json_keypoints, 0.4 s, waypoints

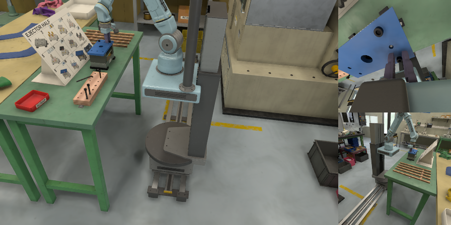R 471 -101 946, 0 -1 -100, -28 -96 1, 15. Base. Camera -92 1323 1597, 8 -77 -63, -99 -14 4
{"arm": {"points": [471.6, -99.9, 1065.8, 476.3, -84.1, 945.6, 466.3, -117.7, 945.9]}, "base": [0.0, 0.0, 0.000]}

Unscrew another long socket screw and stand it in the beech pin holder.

{"arm": {"points": [448.3, -94.8, 1066.1, 453.3, -78.8, 946.0, 443.4, -112.4, 946.2]}, "base": [0.0, 0.2, 0.001]}
